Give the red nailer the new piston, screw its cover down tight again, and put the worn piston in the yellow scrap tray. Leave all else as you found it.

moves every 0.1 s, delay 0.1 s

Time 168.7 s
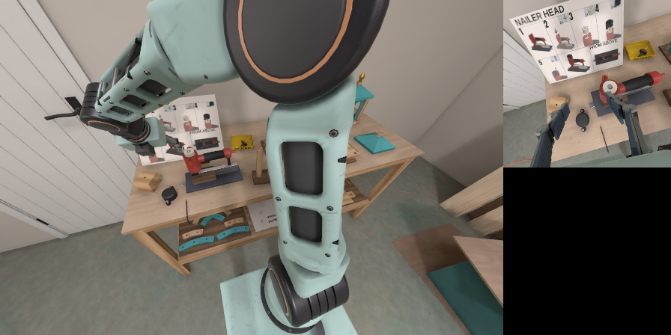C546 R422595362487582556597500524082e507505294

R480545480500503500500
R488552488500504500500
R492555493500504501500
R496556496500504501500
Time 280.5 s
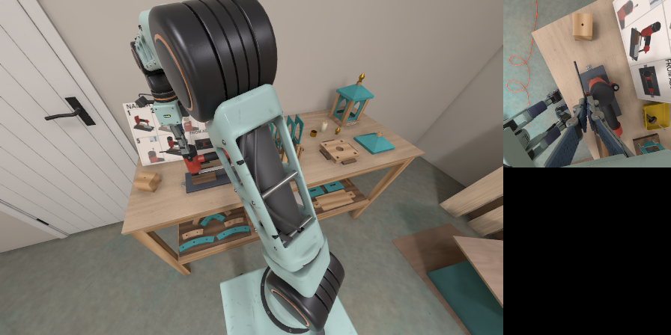C546 R439597370499600499484500599003e490513300

R502501498500443500500
R502500499501442500500
R501500499501442501500
R502500499500443500500
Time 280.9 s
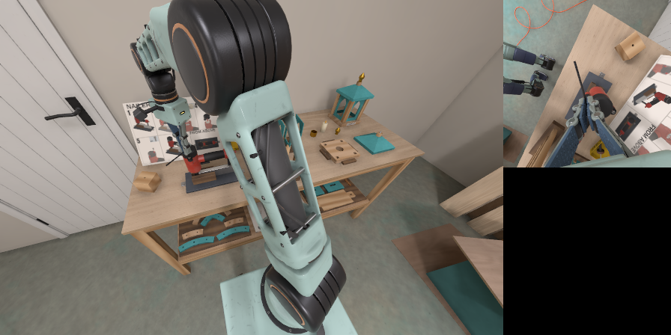C546 R439597369500600500408500540003e493512302

R502500500500443500500
R502500501500443500500
R502500501500441500500
R502500501500443500500
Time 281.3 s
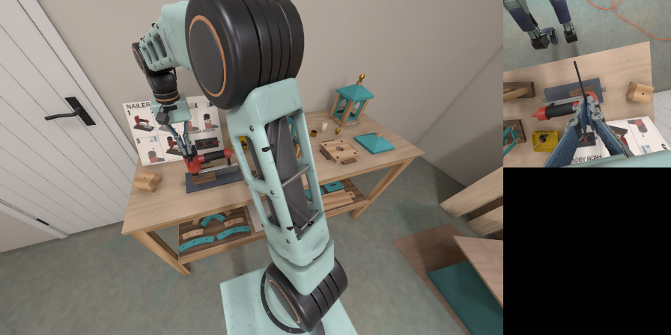C546 R440597370500600500411500455003e497511304

R501500501500443500500
R501500501500442500500
R500501502500443500500
R500501503501442500500
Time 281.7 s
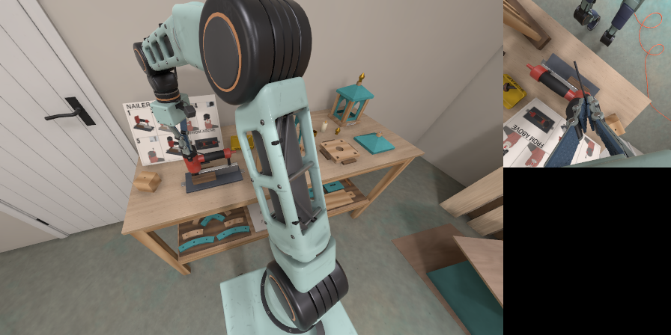C546 R441597370500600499477499403003e499512306

R500500502501442500500
R500500501500442500500
R499500502500442500500
R498500502500441501500
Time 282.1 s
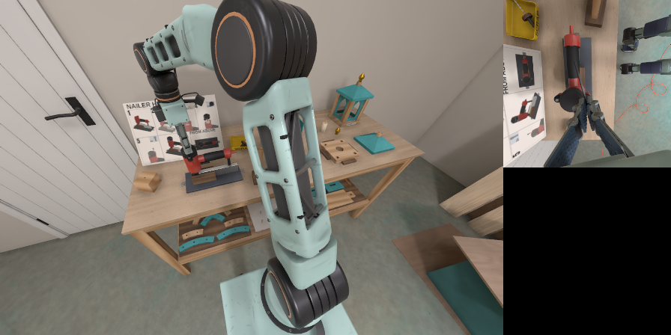C546 R441598371500600500551500414003e502513310

R498500501500441501500
R498501500500443500500
R498501500501442500500
R498500500501446500500
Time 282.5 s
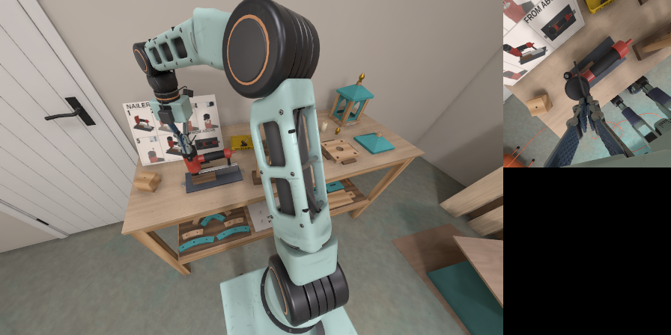C546 R440598371500600499599500486003e504514313

R499501500500467500500
R500503500500489500500
R500504500500498500500
R500503500
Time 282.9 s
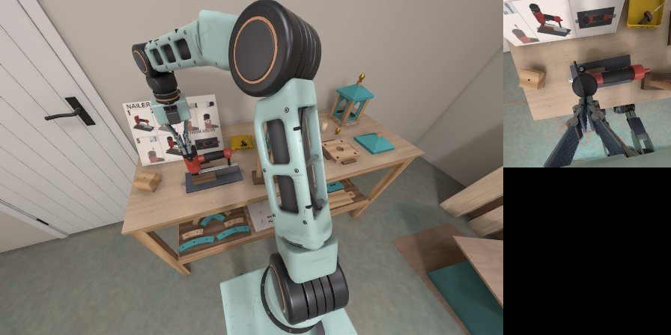C546 R440598371500600500593500537003e506515316

R500502500
hold
hold
R501501500500525500500
R501501500500549500500
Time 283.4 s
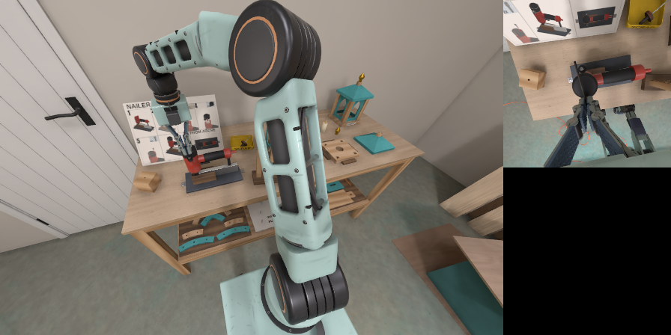C546 R440599371500600500595500533003e506515316

R501501499499557500500
R501501499499558500500
R501501499500559500500
R501501498500558499500
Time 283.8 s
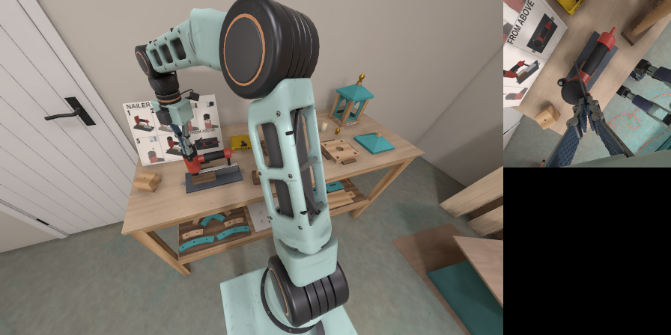C546 R440599371499600500586501449003e503514312

R501501498499557500500
R500501498499557500500
R500501498499557500500
R499501497499558499500
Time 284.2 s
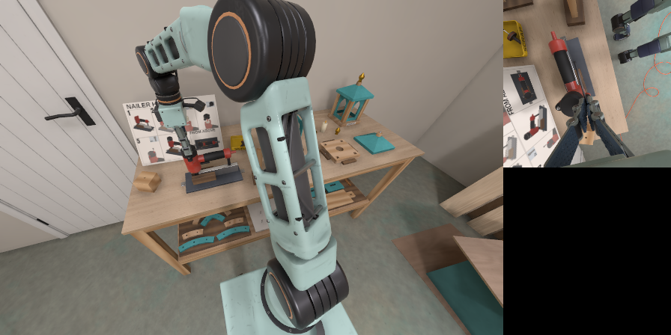C546 R441599371499600500515500401003e501512308

R499501497499558500500
R499501498499558500500
R498501498499558500500
R498501498499558500500
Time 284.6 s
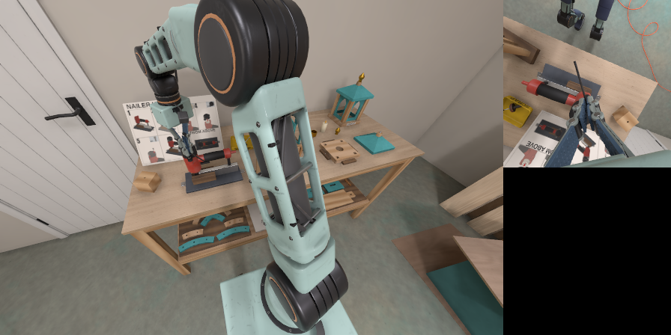C546 R441599370499600500442499419003e498512306

R498501498500557500500
R497501499500558500500
R497501499499559500500
R497501500499557500500
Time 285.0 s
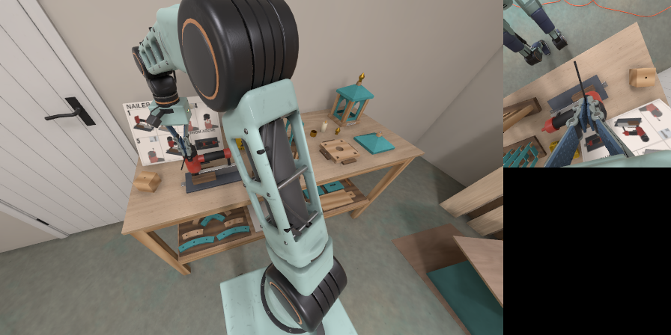C546 R440599369500600500400500504003e495512303

R498501500499558500500
R498501500500558500500
R498501501500558500500
R498501501500557501500
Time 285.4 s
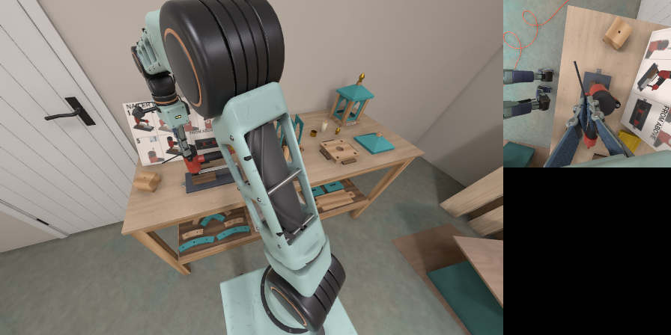C546 R439599370500600500440500580003e492512301

R499501501499559501500
R499501501499554500500
R499501501500533500500
R499501500500511500500
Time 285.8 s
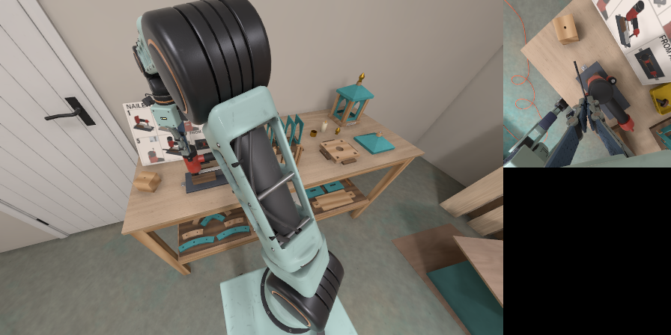C546 R439599370500600499517501599003e489513300

hold
hold
R499498500
R499496500
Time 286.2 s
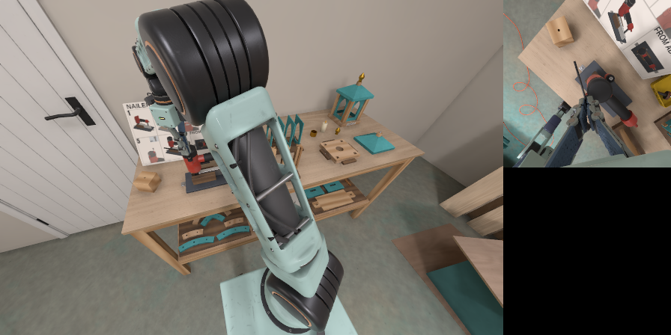C546 R439599371500600500521500598003e488513300

R499495500
R499496499500496501500
R501498500500475500500
R502499500501453500500
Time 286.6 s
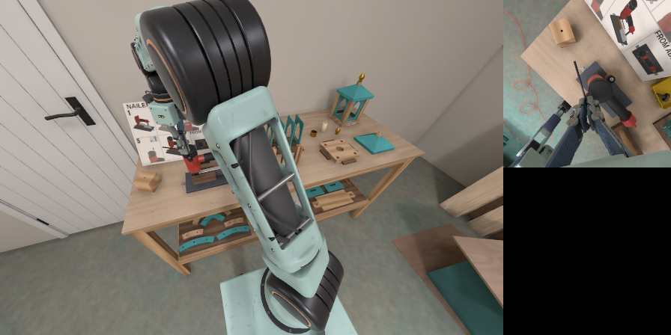C546 R439598370499600499513501599003e489513299

R501500499501444500500
R501500498500443500500
R501500498500443500500
R502500499500443500500
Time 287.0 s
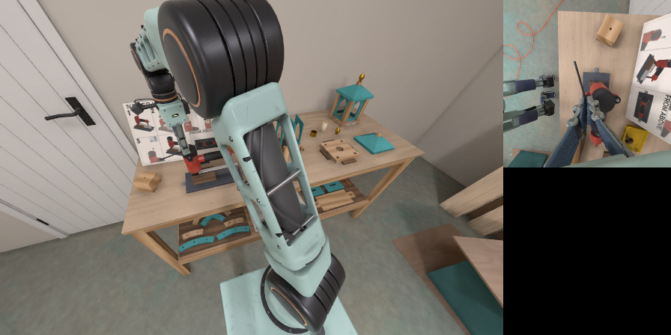C546 R439598370500600500435500576003e492512301

R502500499500442500500
R502500500500442500500
R502500500500441500500
R502500500500442501500
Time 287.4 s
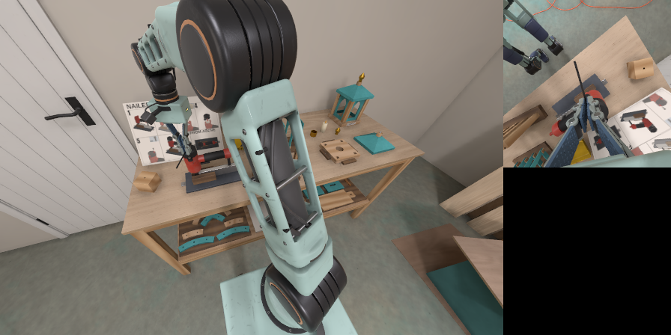C546 R440598369500600500400500498003e495512303

R502500501500442500500
R502500501500441500500
R501501501500442500500
R501501502500442500500
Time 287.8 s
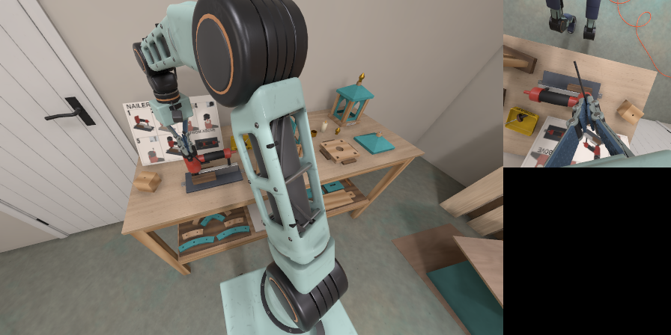C546 R441598370500600499438499421003e498512305

R500500502500443500500
R500500502501442501500
R500500502501442501500
R500500502500441500500
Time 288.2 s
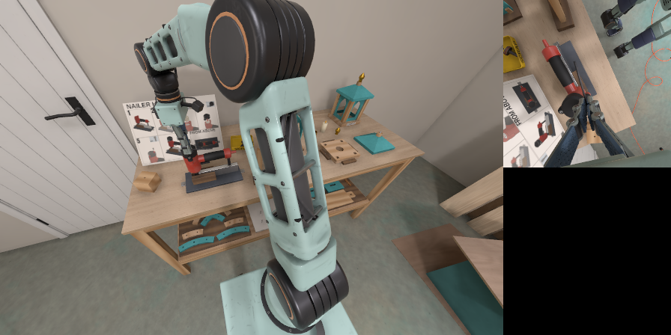C546 R441598371500600500510500400003e501512308

R499501502500442500500
R498501501500442500500
R498500501501443500500
R498500500501442500500
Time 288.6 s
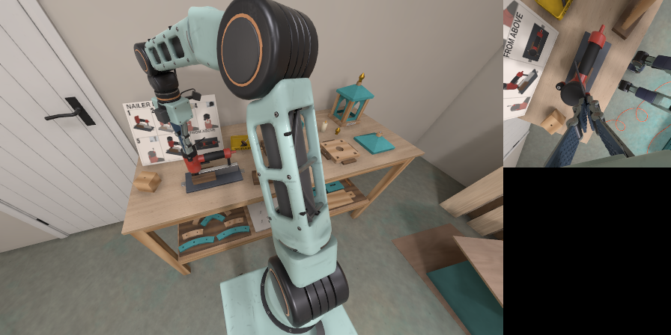C546 R440598371500600499589500454003e503513312

R498500500500442500500
R498500500500447500500
R499502500500467501500
R500503500500488501500
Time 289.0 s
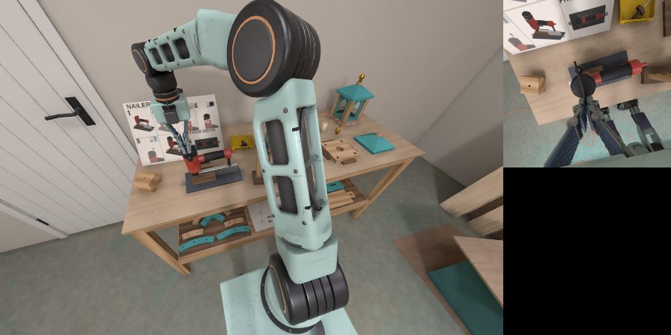C546 R440598371500600500594500533003e506515315

R500503500
R500503500
hold
R500501500
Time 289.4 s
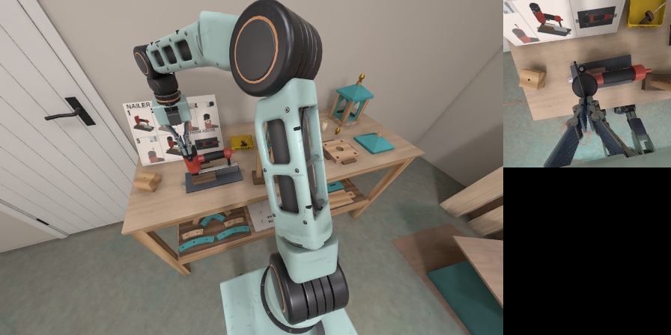C546 R440599371499600500593501537003e506515316

hold
hold
R500501500500524500500
R501501500499549500500
R501501500499558499500
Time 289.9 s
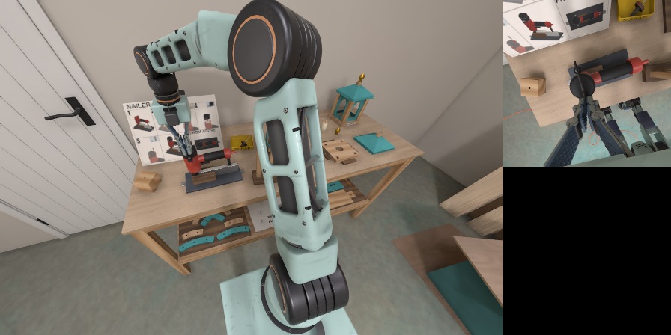C546 R440599371499600500599501513003e506515315

R501501499500559499500
R501501499500558499500
R501501498500558500500
R501501498499557500500
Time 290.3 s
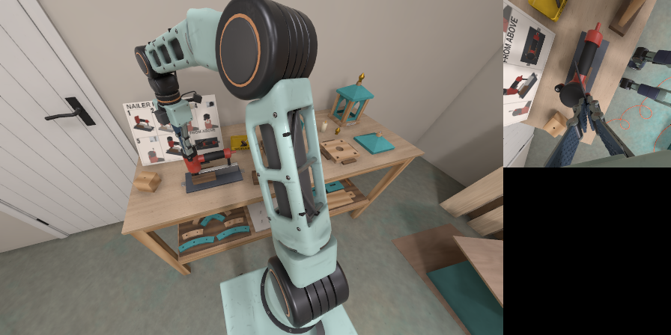C546 R440599371500600500572500431003e503513311

R500501498499557500500
R500501498499558500500
R500501497500558500500
R499501497500558500500
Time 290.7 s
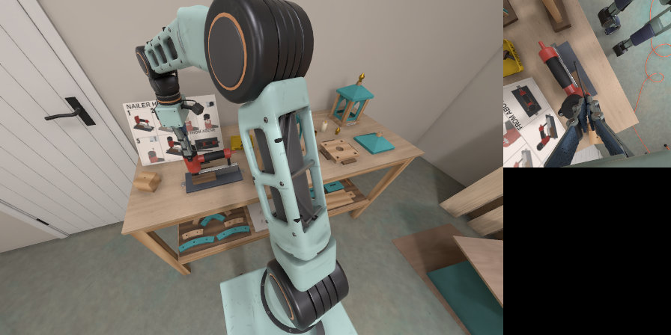C546 R441599370499600500493500400003e500512308

R499501498499555500500
R499501499499542500500
R500500500501485500500
hold
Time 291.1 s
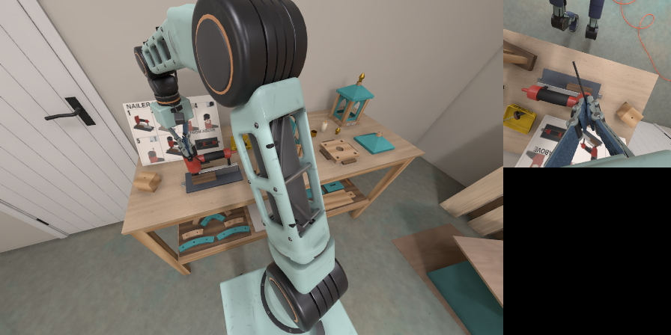C546 R441599370500600500433500426003e498512305

R500500501500489500500
R500500500
hold
R500500500500502501500
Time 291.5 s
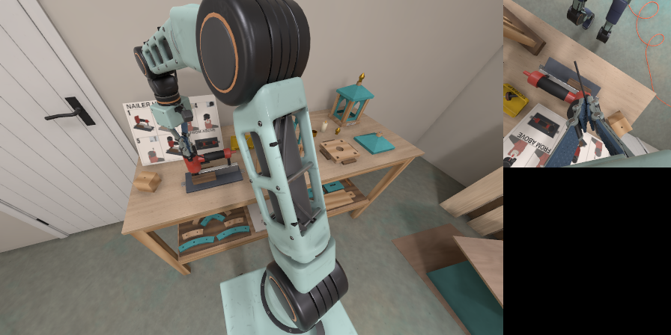C546 R441599370500600501455500410003e499512306

R500501500500507500500
R499501500500512500500
R499501500500514500500
R500501500500514500500
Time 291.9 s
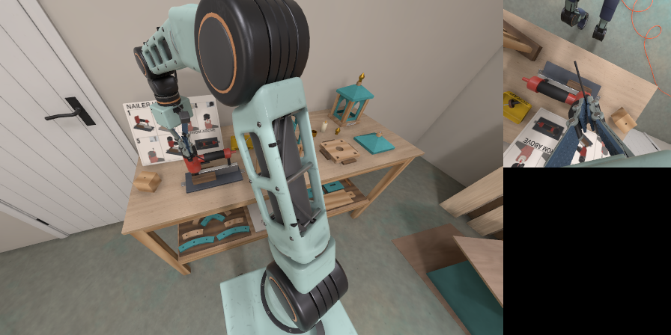C546 R441599370500600501445500417003e498512305

R500501500500515500500
R499501500500515500500
R499501500500515501500
R499501500500513501500
